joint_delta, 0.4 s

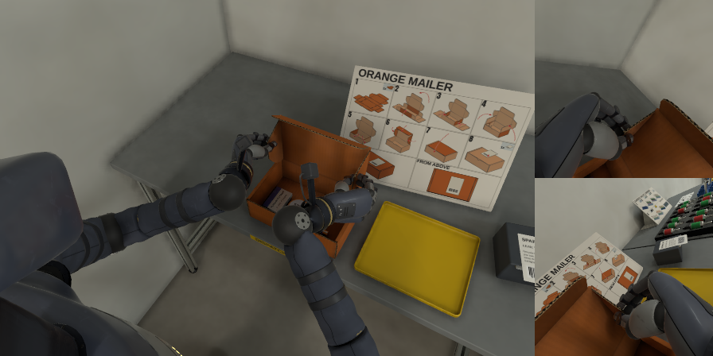R joints 31 13 -47 111 -33 -92 134, 608 -100 1052, 87 27 -42, 30 -96 0, 0, tips 16 41 123, 20 56 125, 5 56 124, -12 55 121, -27 55 109. L joints 33 22 -48 113 -25 -87 137, 619 123 1051, 85 -33 -42, -37 -93 0, 0, tips 16 -42 123, 20 -57 125, 4 -55 124, -13 -55 121, -27 -54 109. Torso joints 754. Base. Camera 111 -223 1675, 51 37 -78, 51 -86 -7

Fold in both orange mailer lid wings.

R445522466541465495526500t500511495i500491497m500498499r500499500l500500500 L443524475547464490528500t501488495i500509497m500503499r500499500l500499499 B500500500
